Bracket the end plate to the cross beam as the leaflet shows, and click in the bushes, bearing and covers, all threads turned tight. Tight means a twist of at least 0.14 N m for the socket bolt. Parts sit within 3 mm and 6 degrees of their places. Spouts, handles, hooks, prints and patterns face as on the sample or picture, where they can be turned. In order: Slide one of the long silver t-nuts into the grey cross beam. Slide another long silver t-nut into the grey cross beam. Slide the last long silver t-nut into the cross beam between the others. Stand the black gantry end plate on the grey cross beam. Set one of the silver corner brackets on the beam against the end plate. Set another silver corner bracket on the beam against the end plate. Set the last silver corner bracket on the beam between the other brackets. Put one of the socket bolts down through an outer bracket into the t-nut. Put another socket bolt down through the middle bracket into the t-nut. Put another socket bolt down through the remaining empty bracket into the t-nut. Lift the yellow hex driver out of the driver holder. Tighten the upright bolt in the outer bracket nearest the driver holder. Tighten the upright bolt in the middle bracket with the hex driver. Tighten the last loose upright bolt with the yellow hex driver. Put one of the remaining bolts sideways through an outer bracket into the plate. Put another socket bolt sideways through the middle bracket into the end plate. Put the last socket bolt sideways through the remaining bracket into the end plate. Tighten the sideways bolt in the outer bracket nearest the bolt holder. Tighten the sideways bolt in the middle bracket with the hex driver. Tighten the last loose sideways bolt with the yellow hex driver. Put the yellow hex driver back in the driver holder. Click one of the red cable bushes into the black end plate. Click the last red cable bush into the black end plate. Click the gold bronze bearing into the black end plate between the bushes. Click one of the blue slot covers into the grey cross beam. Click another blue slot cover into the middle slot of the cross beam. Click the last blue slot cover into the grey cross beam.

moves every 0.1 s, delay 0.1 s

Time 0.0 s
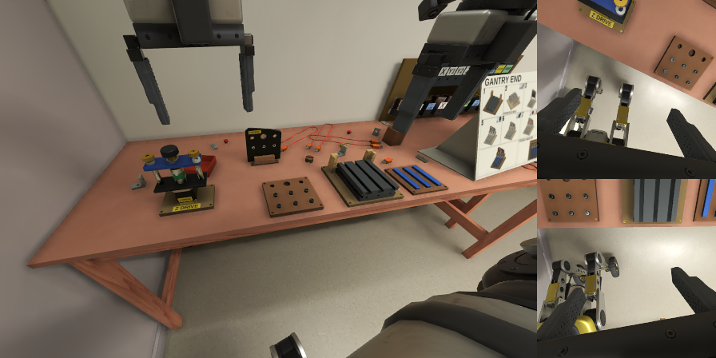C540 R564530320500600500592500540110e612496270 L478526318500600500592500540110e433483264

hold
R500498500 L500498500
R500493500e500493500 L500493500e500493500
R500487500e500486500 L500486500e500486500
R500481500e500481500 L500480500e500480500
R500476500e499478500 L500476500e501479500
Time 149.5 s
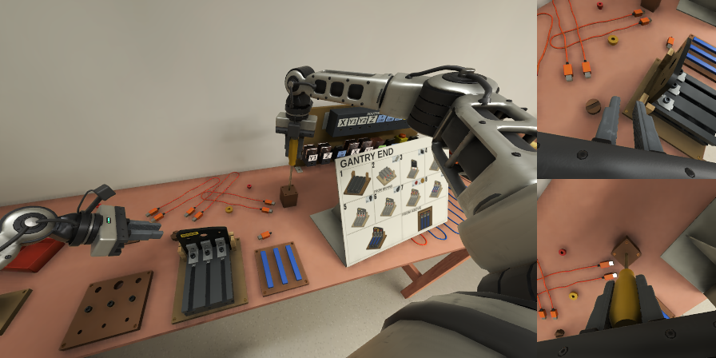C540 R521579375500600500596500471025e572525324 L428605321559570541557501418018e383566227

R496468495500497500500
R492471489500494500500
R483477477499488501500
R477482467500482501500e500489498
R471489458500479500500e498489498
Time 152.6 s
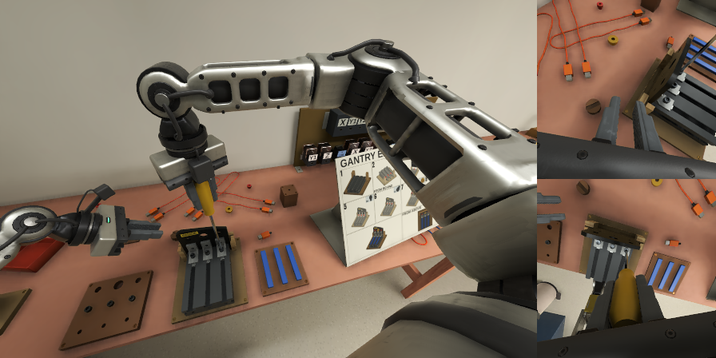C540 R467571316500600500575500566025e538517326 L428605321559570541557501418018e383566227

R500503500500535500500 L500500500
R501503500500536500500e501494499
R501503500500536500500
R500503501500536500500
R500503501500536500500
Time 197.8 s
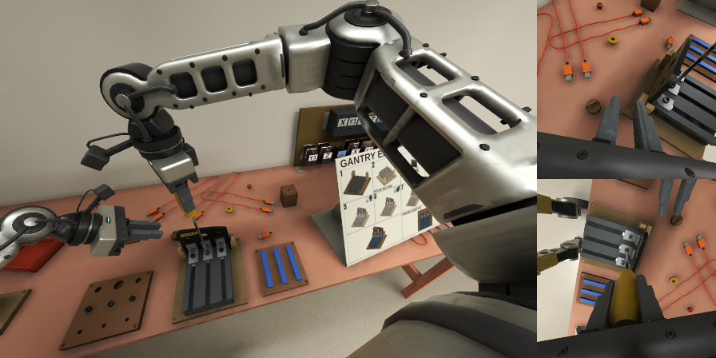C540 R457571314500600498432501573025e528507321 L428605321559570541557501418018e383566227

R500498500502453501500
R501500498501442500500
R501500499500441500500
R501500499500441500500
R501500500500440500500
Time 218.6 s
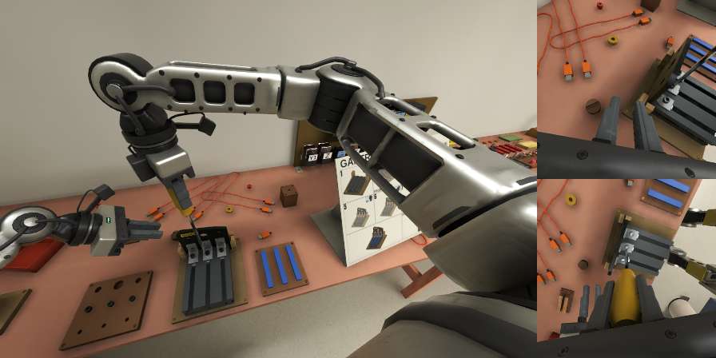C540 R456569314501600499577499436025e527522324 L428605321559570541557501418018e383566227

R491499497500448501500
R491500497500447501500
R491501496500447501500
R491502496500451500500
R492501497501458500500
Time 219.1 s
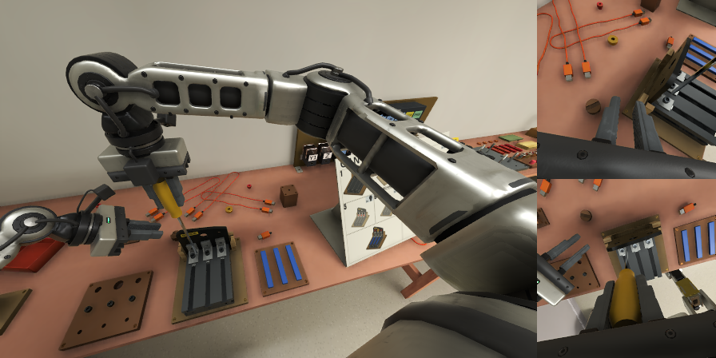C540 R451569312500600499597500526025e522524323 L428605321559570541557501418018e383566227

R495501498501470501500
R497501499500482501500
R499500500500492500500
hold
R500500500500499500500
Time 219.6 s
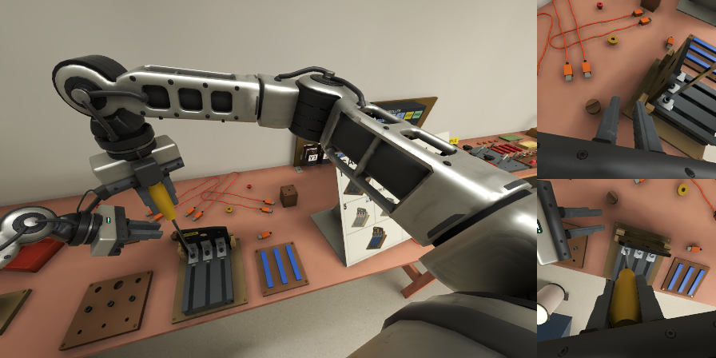C540 R448569311500600500573500568025e519525322 L428605321559570541557501418018e383566227

hold
hold
R500501500
R500503500
R500504500
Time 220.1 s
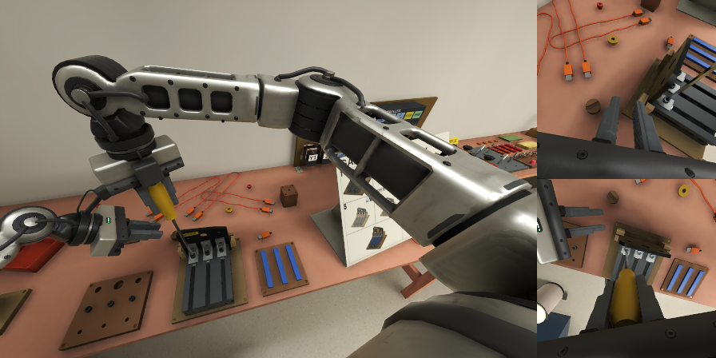C540 R448569311500600500573500569025e519525322 L428605321559570541557501418018e383566227

R500504500
R500504500
R500505500
hold
hold
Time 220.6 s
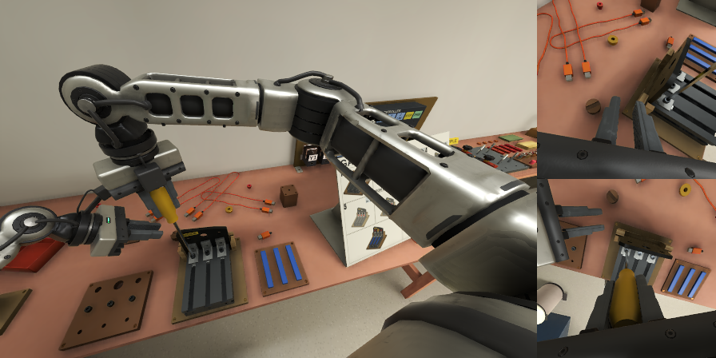C540 R448572311500600500573500569025e519526322 L428605321559570541557501418018e383566227

R500501502
R499501503
R499501504
R499501504
hold
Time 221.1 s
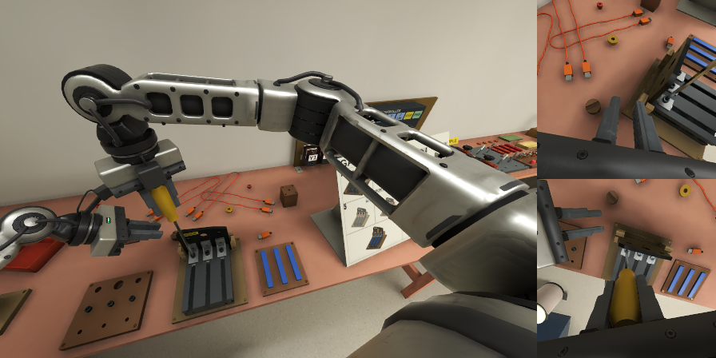C540 R448572312500600499573501569025e519526322 L428605321559570541557501418018e383566227

hold
hold
R500501502501524500500
R500501502501548500500
R500501502502558500500
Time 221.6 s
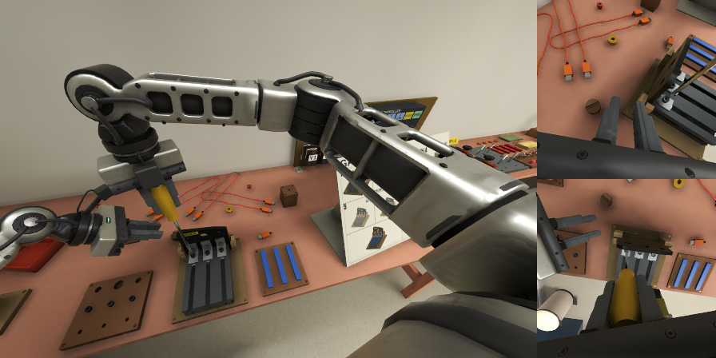C540 R448572313500600498587501550025e519526322 L428605321559570541557501418018e383566227

R500501502502559499500
R500501502502559500500
R500501502502559500500
R500501501502559500500
R500501501502559500500
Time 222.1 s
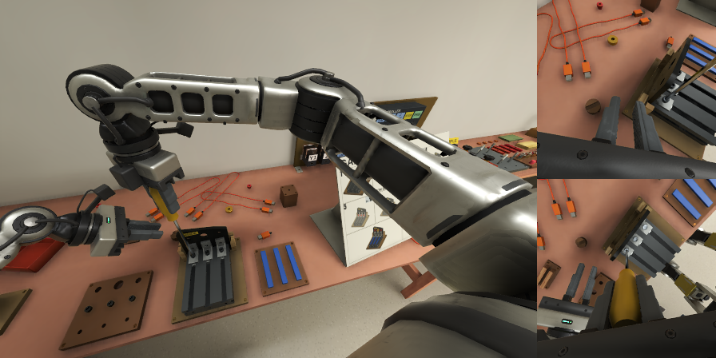C540 R448572313500600498585499448025e519525322 L428605321559570541557501418018e383566227

R500501501502559500500
R499501502502559500500
R499501502502559500500
R499501502502559500500e500491499
R499501501503559500500
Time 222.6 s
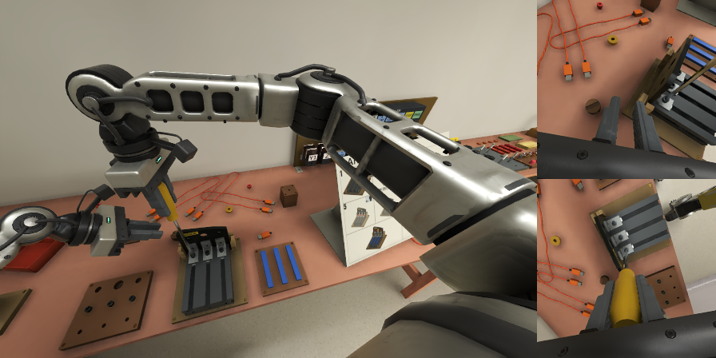C540 R448572313500600498493498400025e520524322 L428605321559570541557501418018e383566227

R499501501503559500500
R499501502503559500500
R499501502502559500500
R499501502502559500500
R499501502503559500500
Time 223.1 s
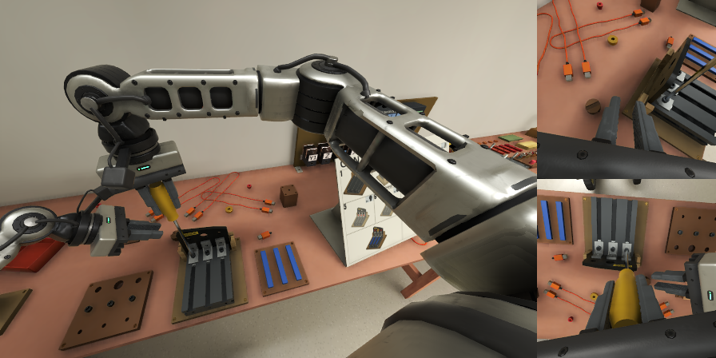C540 R448572312500600498409499459025e520521321 L428605321559570541557501418018e383566227

R499501502503558500500
R499501503503558499500
R499501503502559499500
R500501503502555500500
R500499502503535500500
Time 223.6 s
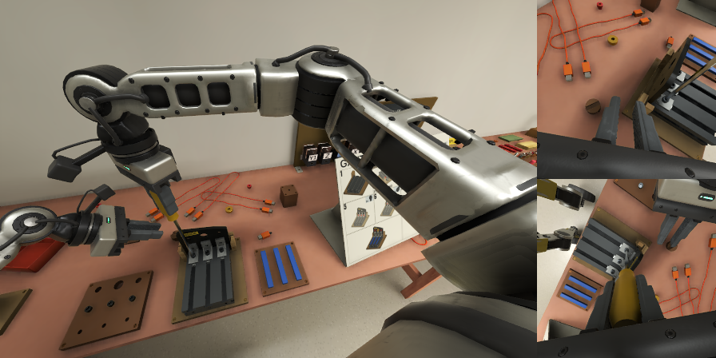C540 R448572312500600498421502561025e520518321 L428605321559570541557501418018e383566227

R500497502
R500495502
R500493502502496500500
R500495502502476500500
R500498499501453500500
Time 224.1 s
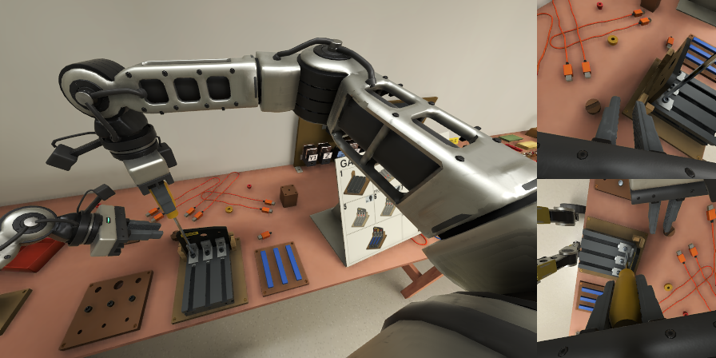C540 R448570313500600500431500572025e520516320 L428605321559570541557501418018e383566227

R500500499500442500500
R501500499500441500500
R501500500500441500500
R500500499500440500500
R500500499500440500500
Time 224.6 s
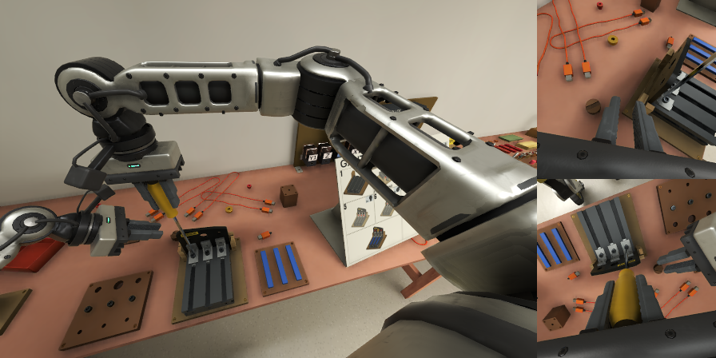C540 R448570313500600501403500475025e520518321 L428605321559570541557501418018e383566227

R500500500500440500500
R501500500499441500500
R501500500499441500500
R500500500500440500500
R500500500500440501500
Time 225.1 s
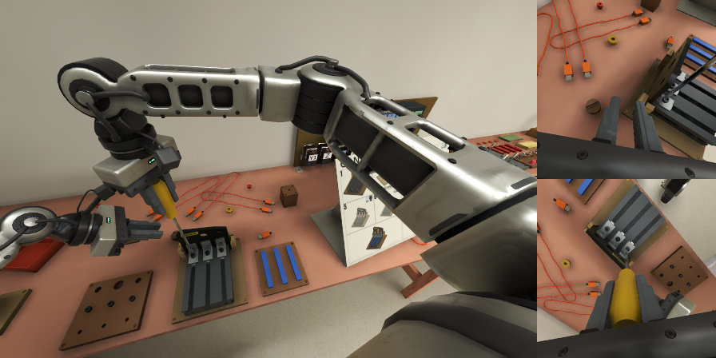C540 R449570312500600500478500402025e520521322 L428605321559570541557501418018e383566227

R500500499500440500500
R500500500500440500500
R500500500500440500500
R500500500500440500500
R500500499500440500500
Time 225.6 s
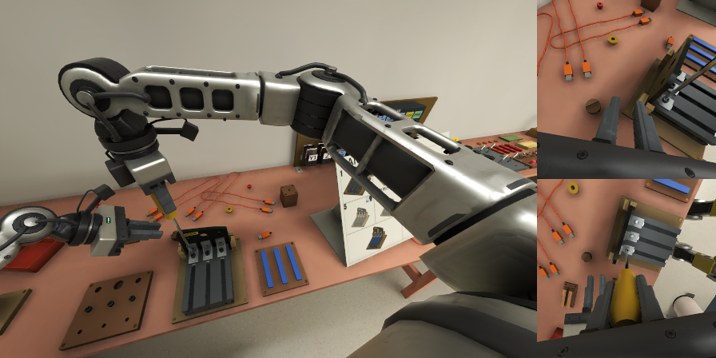C540 R449570312500600500577500437025e520523322 L428605321559570541557501418018e383566227

R499500499500441500500
R499500499500441500500
R500500500500440500500
R500500500500440500500
R500500499500440500500
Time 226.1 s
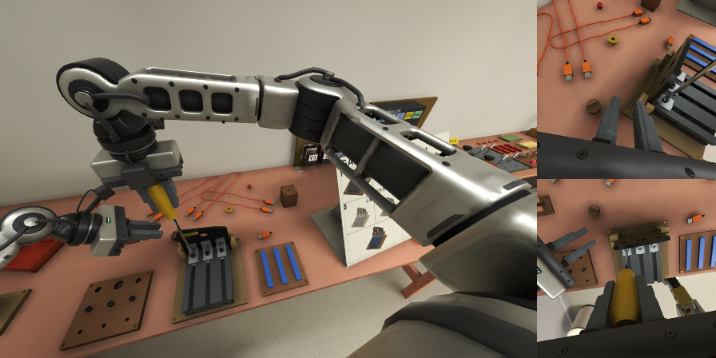C540 R448570312500600500592500540025e519525322 L428605321559570541557501418018e383566227

R500500499500440500500
R500500499500444500500
R500501499500465500500
R500503500500487500500
R500505500
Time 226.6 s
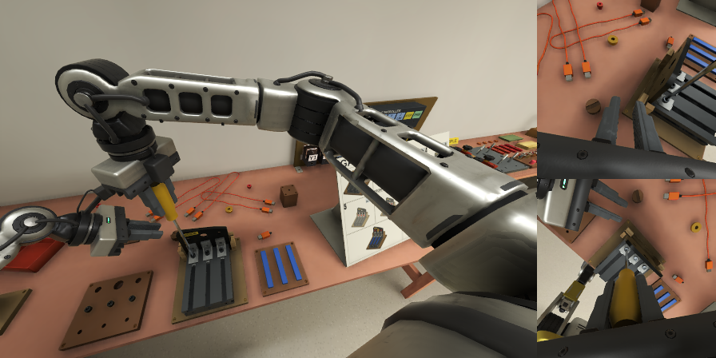C540 R448570312500600500529500596025e519526322 L428605321559570541557501418018e383566227

R500506500
hold
hold
R500501502500524499500
R500501503500548499500
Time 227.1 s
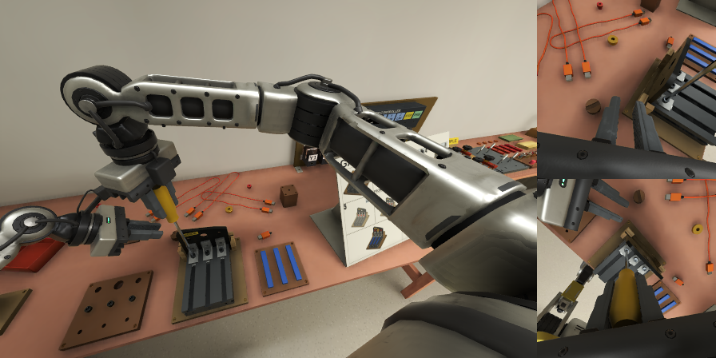C540 R448572312500600500532500595025e519527322 L428605321559570541557501418018e383566227

R500501504500559499500
R500501504501560499500
R500501503501559500500
R500501502502559500500
R500501502502560500500
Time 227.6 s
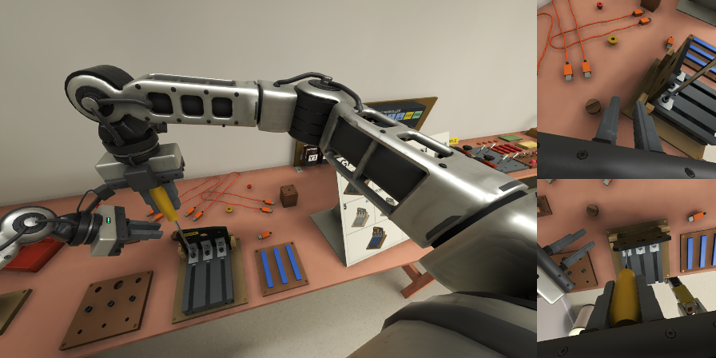C540 R448572313500600499598500518025e519526322 L428605321559570541557501418018e383566227

R500501502502560500500
R500501502502559500500
R500501502502559500500
R500501502502560500500
R500501502502560500500
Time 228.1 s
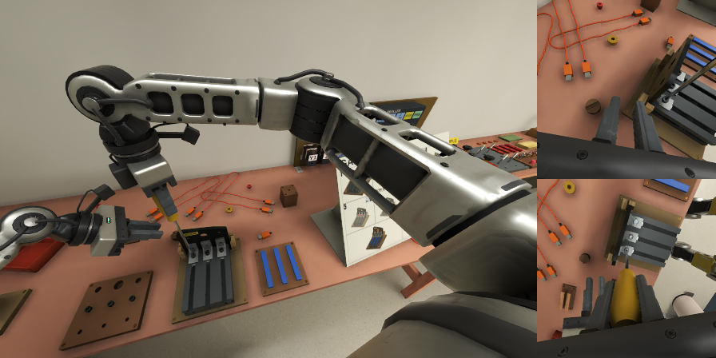C540 R448572313500600498561499421025e519525322 L428605321559570541557501418018e383566227

R499501502502560500500
R499501502502560500500
R499501501503559500500
R499502501503559500500
R499502502502560500500
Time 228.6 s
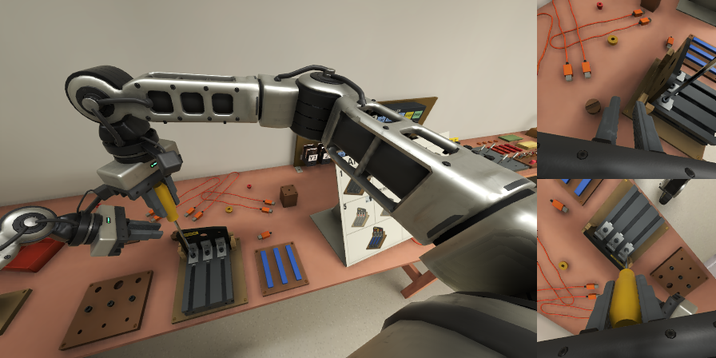C540 R448572312500600499457499410025e520524322 L428605321559570541557501418018e383566227

R499501502502560500500
R499502502502560500500
R499502502503559500500
R499502502503559499500
R499502503502560499500
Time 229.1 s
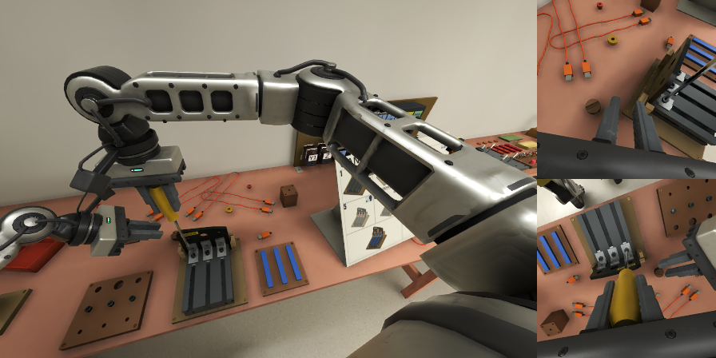C540 R448572312500600499400500497025e520522322 L428605321559570541557501418018e383566227

R499502503502560499500
R500501503502555500500
R500499502503535500500
R500497502
R499495502502502500500
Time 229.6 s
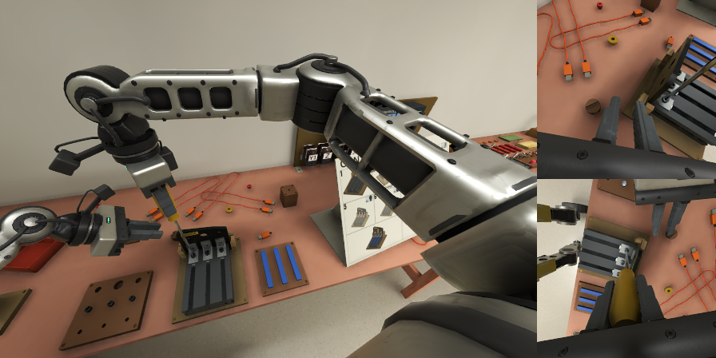C540 R448572312500600499432501574025e520520321 L428605321559570541557501418018e383566227

R500493502502496500500
R500495502502476500500
R500498500501453500500
R500500499500442500500
R501500499500441501500
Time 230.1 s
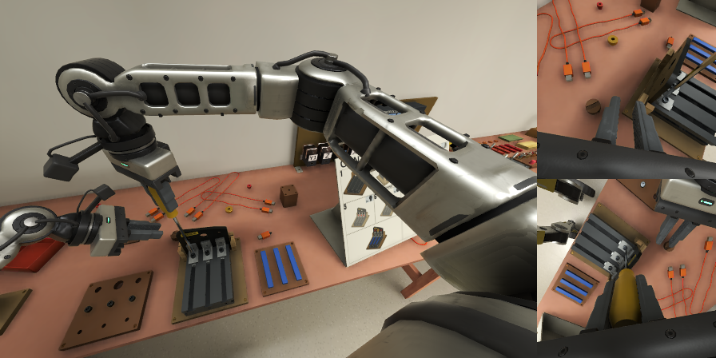C540 R448570313501600500407500537025e519520321 L428605321559570541557501418018e383566227

R501500499500441501500
R501500500500440500500
R500500500500440500500
R500500499500440500500
R500500499500440500500
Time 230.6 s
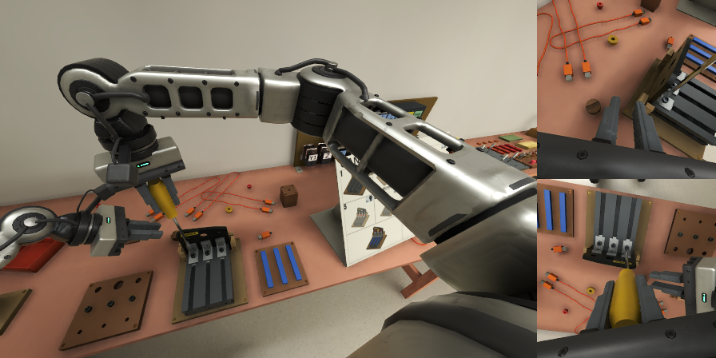C540 R448570312500600500425500434025e520522322 L428605321559570541557501418018e383566227

R500500500500440500500
R500500500500441500500
R500500500500441500500
R500500500500440500500
R500500500500440500500
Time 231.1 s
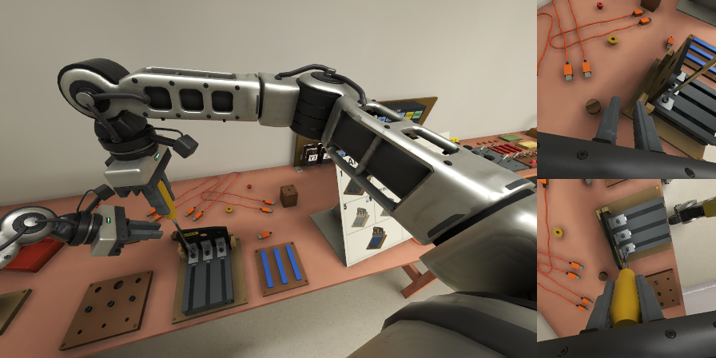C540 R448570312500600500525500403025e520524322 L428605321559570541557501418018e383566227

R500500500500440500500
R500500499500440500500
R500500499500440500500
R500500500500440500500
R500500500500441500500
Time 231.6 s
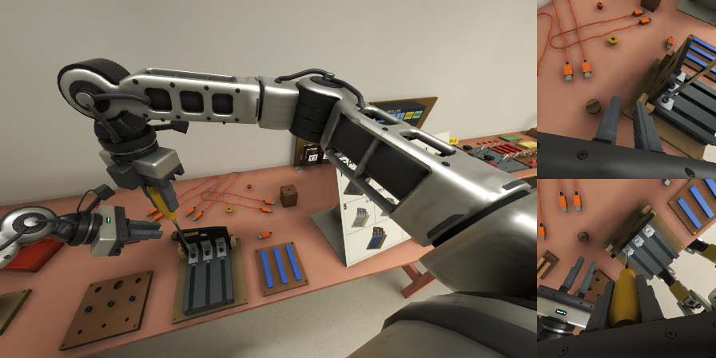C540 R448570312500600500598500479025e519525322 L428605321559570541557501418018e383566227

R499500499500441500500
R499500499500440500500
R500500499500440500500
R500500499500440500500
R500500499500444500500
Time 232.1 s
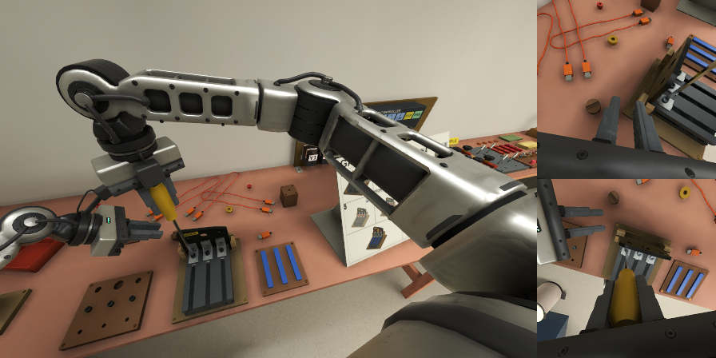C540 R448570312500600500563500577025e519526322 L428605321559570541557501418018e383566227

R500501500500465500500
R500503500500487500500
R500505500
R500506500
hold
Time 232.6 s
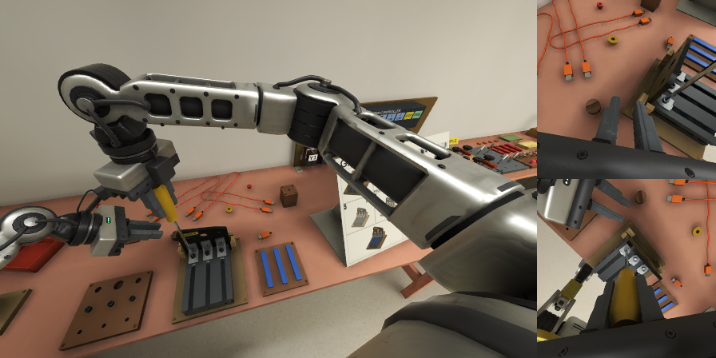C540 R448572312500600500526500597025e519527322 L428605321559570541557501418018e383566227

hold
R500502502500524500500
R500502503500549500500
R500502504500559499500
R500502504500560499500
